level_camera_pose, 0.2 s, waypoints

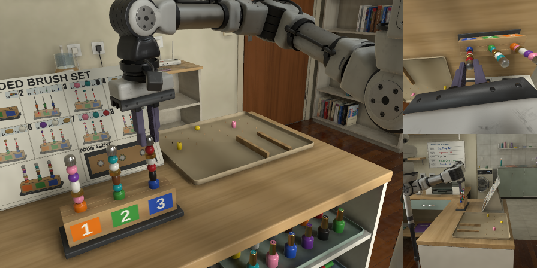R -114 246 571, 0 100 2, -79 2 -62, 18. Base. Camera 426, -1 39 92, 100 3 0
R472561393500600502421502438018 B500500500

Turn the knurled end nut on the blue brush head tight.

R472561393500600503403500525012
